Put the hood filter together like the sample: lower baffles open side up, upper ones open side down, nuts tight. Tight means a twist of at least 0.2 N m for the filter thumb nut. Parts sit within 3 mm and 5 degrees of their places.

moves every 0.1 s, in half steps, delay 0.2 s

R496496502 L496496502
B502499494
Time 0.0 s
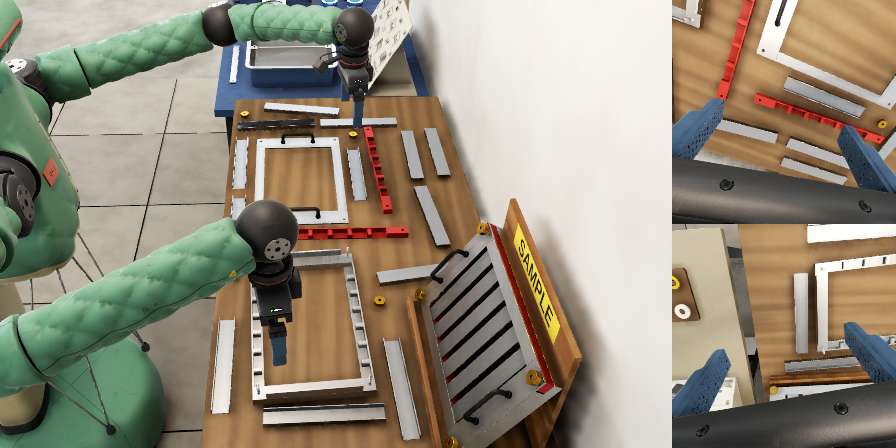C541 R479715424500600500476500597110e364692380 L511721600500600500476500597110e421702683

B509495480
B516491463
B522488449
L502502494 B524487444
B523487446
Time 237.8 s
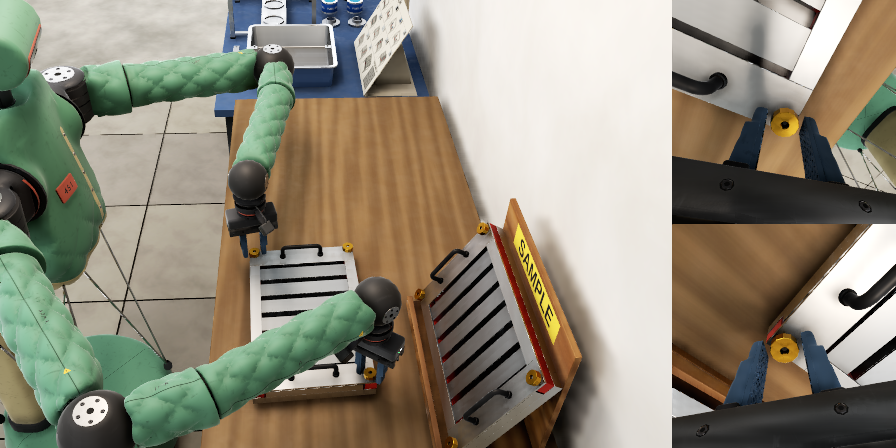C541 R522782454500600500409500541033e413728389 L455782540500600500409500460033e456724666

R498498502500388500500 L498500502500388500500
R498494502500388500500 L498496502500388500500
R498496502500388500500e511500508 L498496502500388500500
R498496502500386498500 L498498502500386500500e503504496
R498494502500388498500 L498498502500386500500
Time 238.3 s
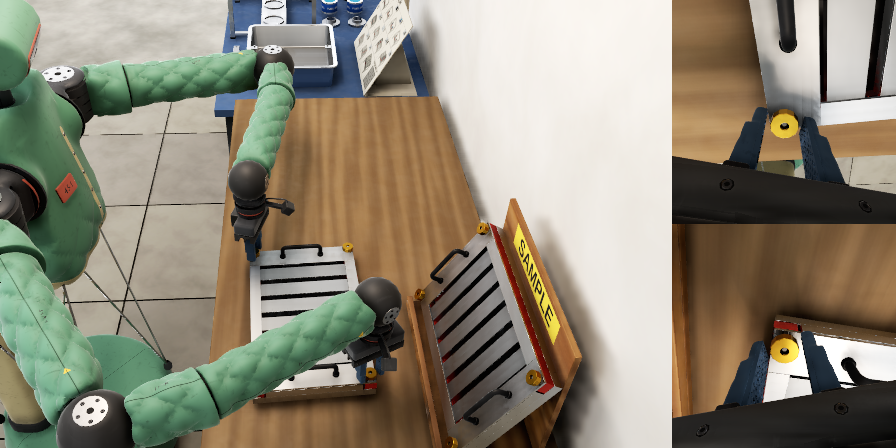C541 R522782454499600500419500442033e413728389 L455782540500600500489500401033e456724666

R498494502500388500500e514502511 L498496502500388500500
R500496502500394500482 L498496502500394500482
R499496504500440500500 L498498502500440500500
R498498502500494500500 L498500502500496500500
R498496502500554500500 L500496502500554500500
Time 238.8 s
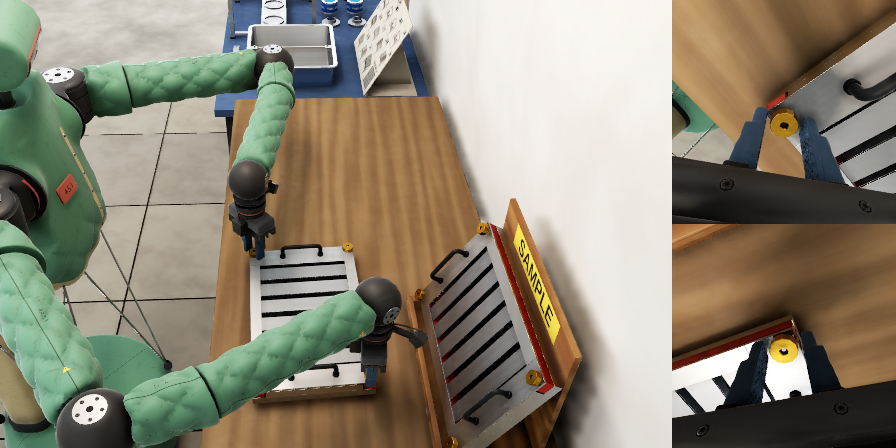C541 R523782454500600500507500400033e413727389 L455781540500600500579500438033e456724666

R498496502498594500500e509506508 L498496502500592500500
R498496502498610500500 L497496504500610500500
R498496502500614500500e511502508 L497496504500616500500
R497496504500612500490 L497496504500612500500
R497496504500616500500 L498496502500614500500
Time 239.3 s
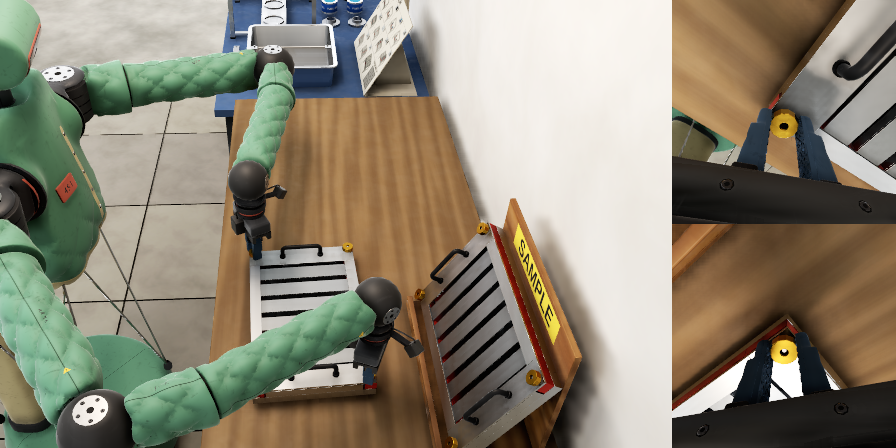C541 R522782454500600500459500409023e413728389 L455782540500600500540500408024e456724666

R497496504500612500500e514504511 L498496502500612500500e503500495
R497496504500612500500 L497496504500612500500
R499496504500614500500 L497496504500614500500
R499496504500614500500 L497496504500614500500
R499496504500614500500e512506511 L497496504500614500500e503502496
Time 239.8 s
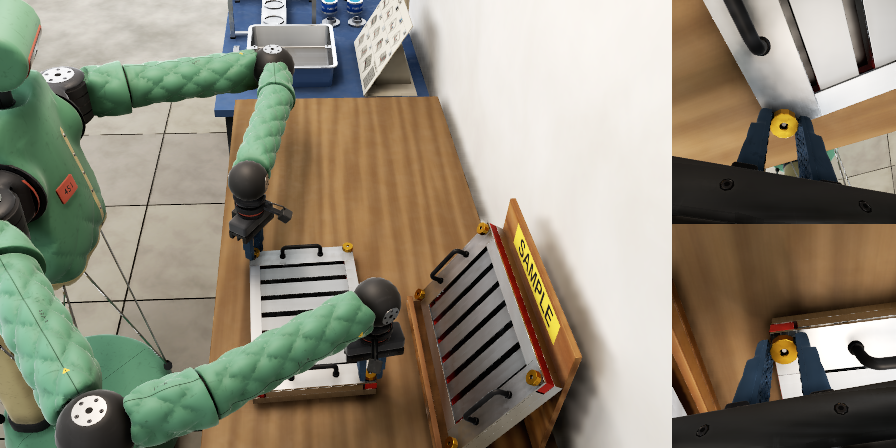C541 R522782454500600500401500489023e413727389 L455782540500600500442500419024e456724665

R499496504500612500500 L497496504500612500500
R499496504500612500500e514504511 L497496504500612500500
R500496502500614500500 L497496504500612500500
R502494502500612500500 L497496504500612500500e503498496
R502494502500612500500 L497496504500614500500
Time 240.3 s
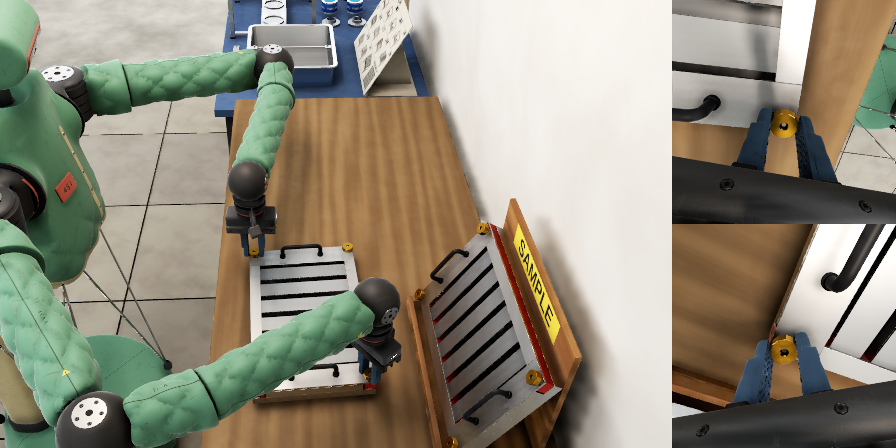C541 R522782454500600500441500581023e413728389 L455782539500600500401500510024e456724665

R502494502500614500500e514502511 L499496504500614500500
R502494502500614500500 L499496504500614500500
R500494502500616500500 L499496504500614500500
R500494500498614500500e509508508 L499496504500614500500
R500494500498614500500 L499496504500614500500
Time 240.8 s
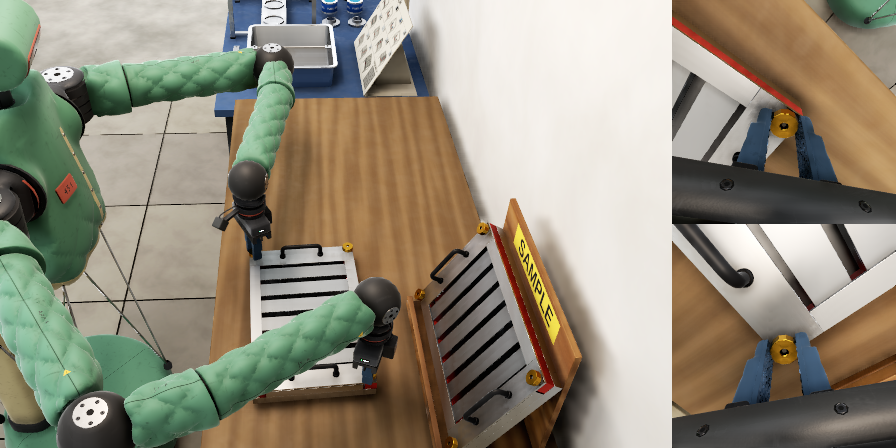C541 R522782454499600500540500592023e413729389 L455782540500600500458500591024e456723666

R500494500498612500500e509504508 L499496504500612498500
R500494500498614500500 L499496504500614498500
R500494500498612500500e511502508 L499496504500612500500
R500494500500616500500 L497494504500614500500e502500492
R498494500500608500500 L497494504500606500500
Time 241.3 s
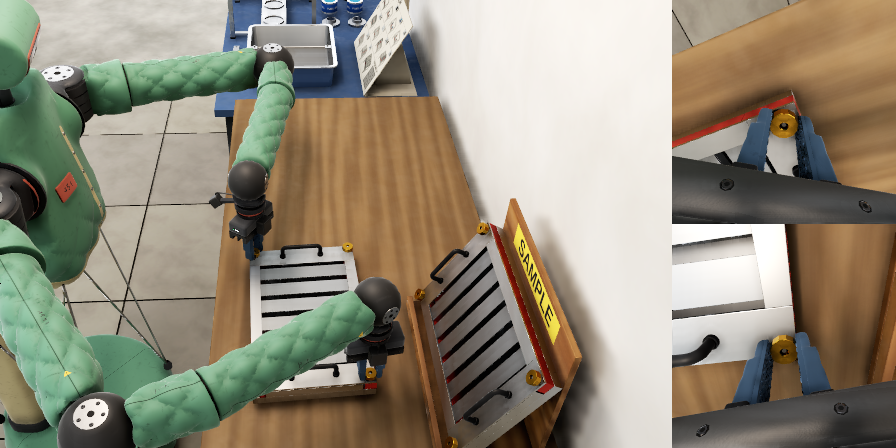C541 R522782454500600500600500503023e413729389 L455782540500600500565500576024e456723666

R498494500500568500500 L498494502500568500500
R498494500500526500500 L497494504500526500500
hold
hold
L498498502500500500500
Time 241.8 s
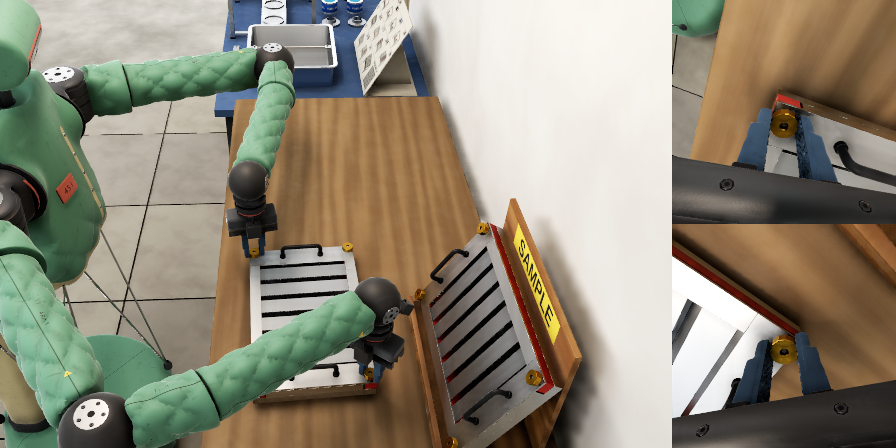C541 R522782454500600500582500443023e413729389 L455782540500600500597500524024e456723666

hold
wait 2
R498494500500490500515 L498496502500492500514
R498494500500478500510 L498494502500478500509
R498494500500446500500 L498494502500444500500
R498496502500414500500 L498496502500412500500
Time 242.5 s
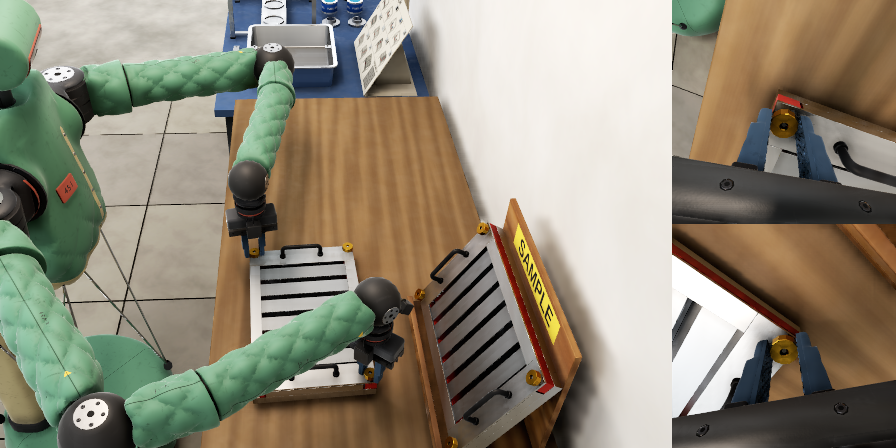C541 R522782454500600500585500447036e413730389 L455782540500600500596500528024e456723666

R497498504498396500500e514502511 L499498504500398500500
R497498504498392500500 L500498502500394500500
R497496504500394500500 L498496502500394500500e503502495
R498496502500396500500 L498498502500396500500
R498496500500394500500e511498508 L498496502500394500500
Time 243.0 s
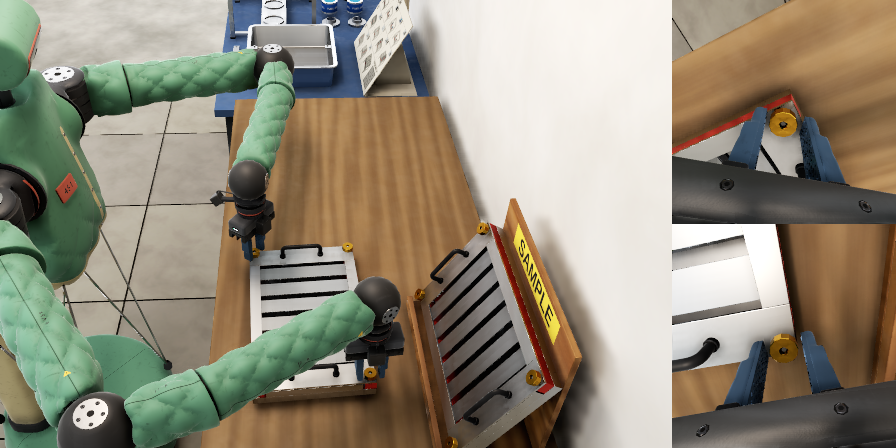C541 R522782454500600500597500525033e413729389 L455782540500600500545500589033e456723666

R498496502500396500500 L498498502500396500500
R498494502500396500500 L498496502500394500500
R498496502500394500500e514506511 L498498502500394500500
R500496502500394500500 L498498502500394500500
R500494502500394500500e514498511 L498498502500394500500e503504496
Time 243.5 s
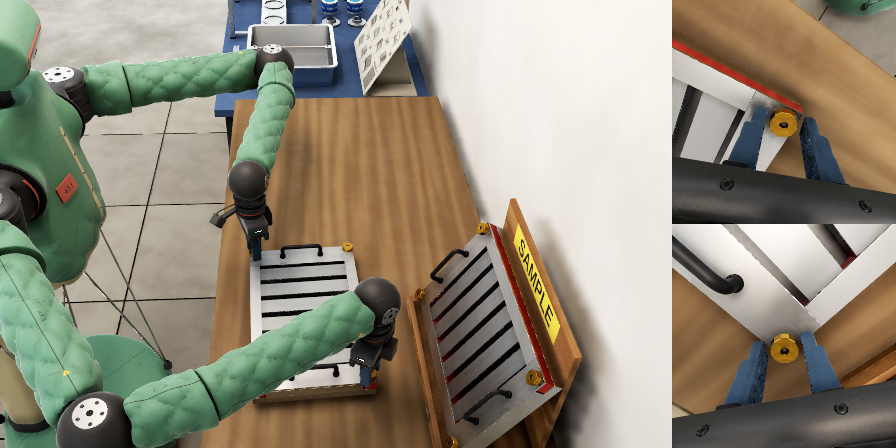C541 R522782454500600500525500597033e413729389 L455782540500600500444500583033e456724665

R498496502498396500500 L498496502500396498500
R498494502498394500500 L498496502500394498500
R495496503500394500500 L498496502500394500500
R498496502500396500500e511502508 L500498502500396500500e500506500
R498498502500394500500 L500498502500394500500
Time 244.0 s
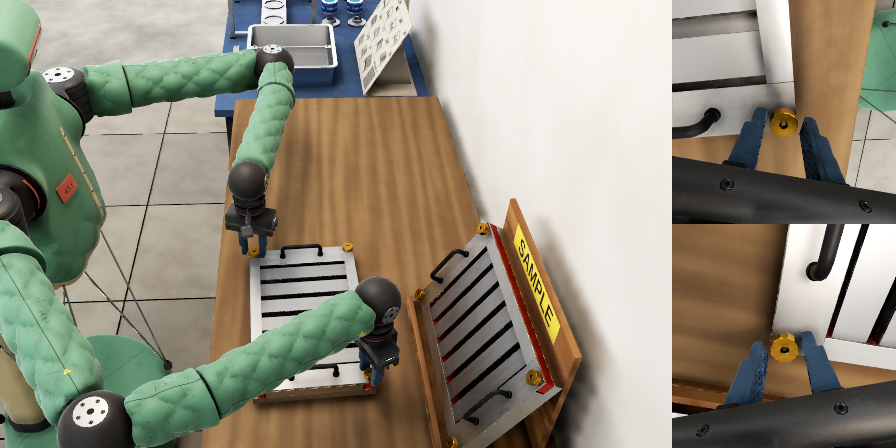C541 R522782454500600500442500582033e413728389 L455782540500600500401500511033e456724665

R498496502500394500500 L498496502500394498500
R498496502500396500500e511500508 L498498502500396498500
R498496502500396500500 L498498502500396500500
R498494502500394500500 L498496502498394500500e500506498
R497496504500394500500 L498496502500396500500
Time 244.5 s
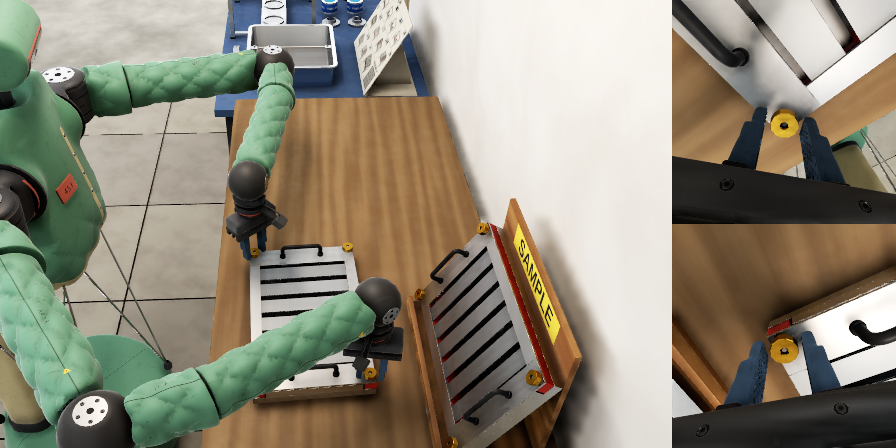C541 R522782454500600500400500498033e413728389 L456782540500600500435500424033e456724665

R498496502500394498500 L498496502500394500500
R498498502500402498482 L498500502500402500482
R500496502500446500500e514500511 L498498502500446500500
R497496504500498500500 L497498504500498500500
R498496502500552500500 L497496504500552500500
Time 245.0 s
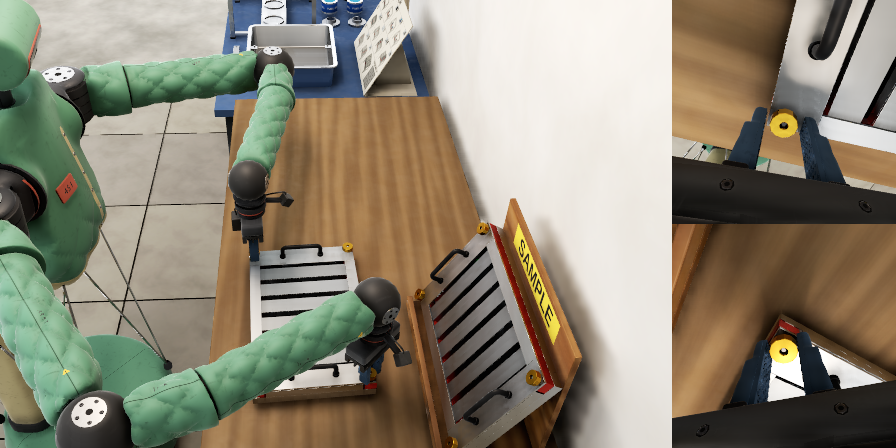C541 R522782454500600500440500420025e413728389 L455782540500600500519500402033e456725665

R498496502500592500500 L498496502500592500500e503496495
R498496502500612500500e514508511 L498496502500610500500
R498496502500614500500 L497496504500612500500
R499496504500614500500e514498511 L497496504500614500490
R499496504500610500500 L497496504500610500500
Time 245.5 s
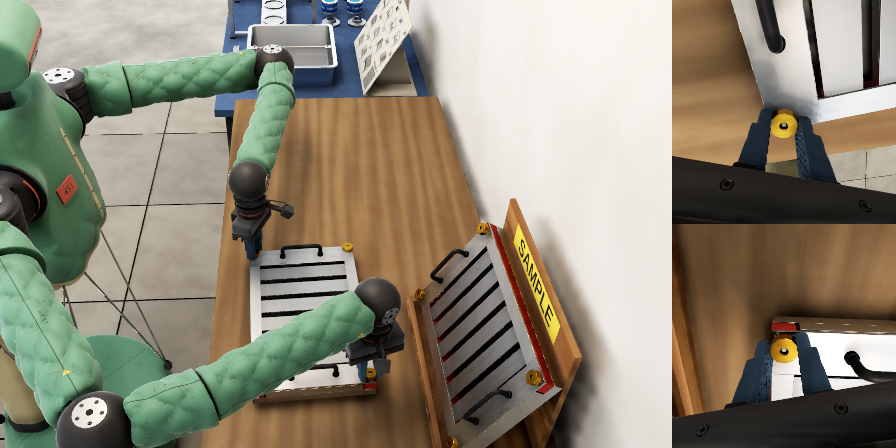C541 R522782454500600500404500473024e413728389 L455782539500600500456500410023e456724665

R500496502500614500500 L497496504500612500500
R500496502500612500500e514508511 L497496504500610500500
R500496502500612500500 L497496504500612500500
R500496502500612500500 L497496504500614500500
R500496502500612500500e514504511 L497496504500612500500
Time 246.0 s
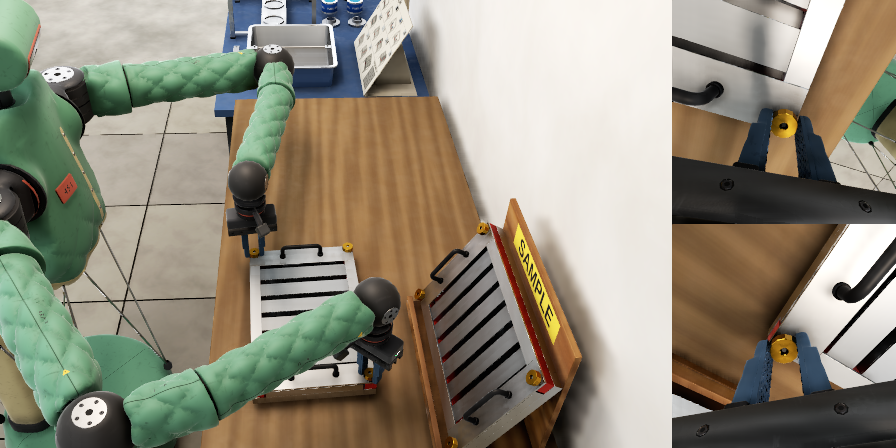C541 R522782454500600500427500568024e413728389 L455782539500600500400500490023e456724665

R500496502500612500500 L497496504500612500500
R500496502500612500500 L499496504500610500500
R500494502500614500500e511506508 L499496504500612500500e499500496
R500494502498612498500 L499496504500612500500
R500494502498606498500 L499496504500608500500
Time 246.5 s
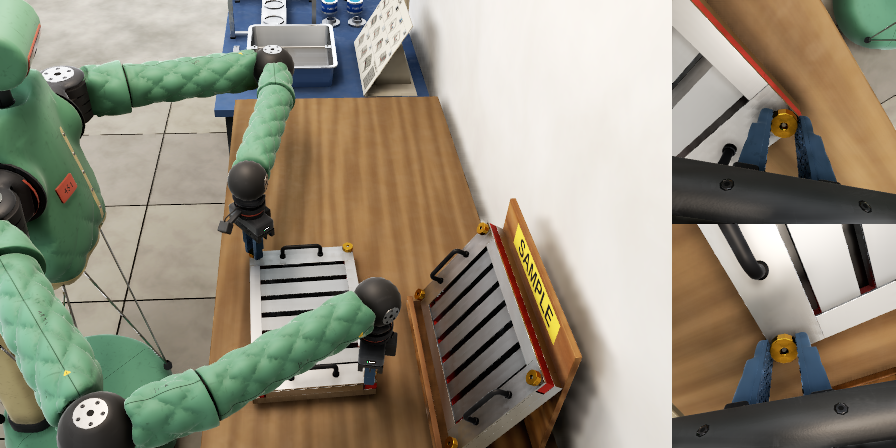C541 R522782454499600500532500595024e413729389 L455782539500600500449500586023e456724666

R500494502500590500500e509506508 L499496504500590500500
R500494502500570500500 L499496504500570500500
R500494502500562500500 L500496502500562500500
R500494502500558500500 L500496502500558500500
R500494502500536500500 L500496502500536500500
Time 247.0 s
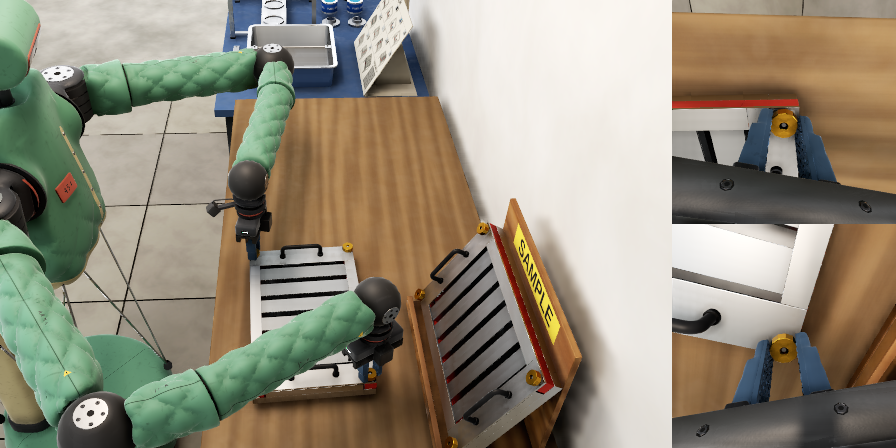C541 R522782454500600500586500551023e413729389 L455782540500600500519500598023e456723666

R500494502500514500500 L500496502500514498500
hold
hold
L500496502500516500500
R500494502500502500500 L500496502500532500500
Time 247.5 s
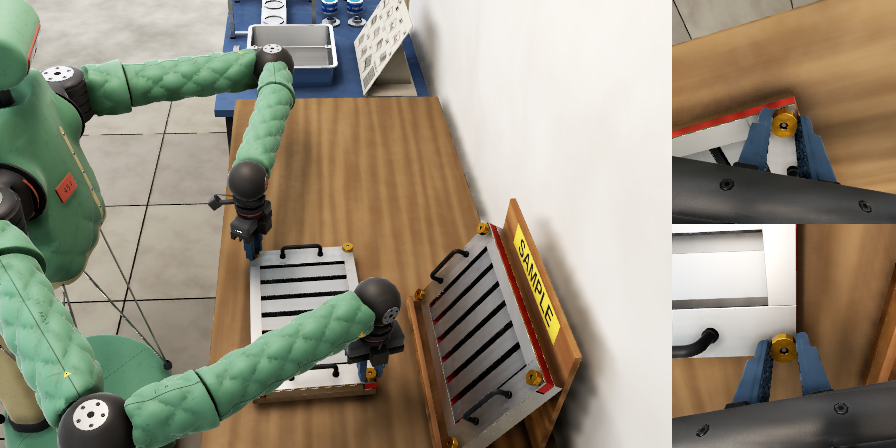C541 R522782454500600500595500531023e413730389 L455782540500600500540500592023e456724666

R500494502500514500500e511498508 L500496502500538500500
R500494502500524500500 L500496502500536498500
R500494502500518500500 L498496502500524498500
hold
hold
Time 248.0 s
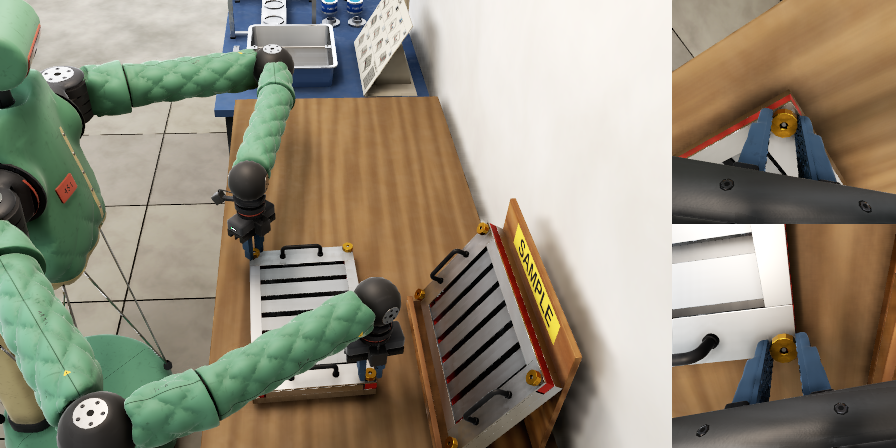C541 R522782454500600500598500521023e413729389 L455782540500600500563500578023e456724665

L498496502500502500500
hold
L498496502500508500500e503500496
L498496502500520500500e500500498
L498496502500522500500
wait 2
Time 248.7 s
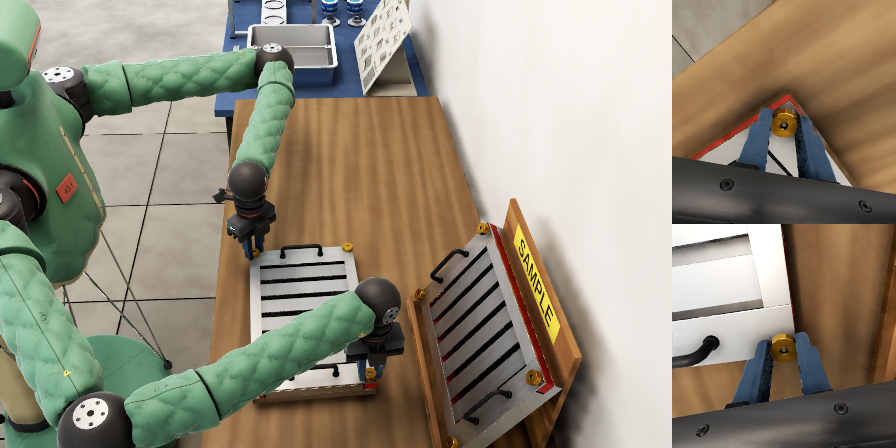C541 R522782454500600500598500520023e413729389 L455782540500600500567500574023e456723665

hold
hold
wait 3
L498498502500520500500
L498498502500534500500
L498498502500528500500
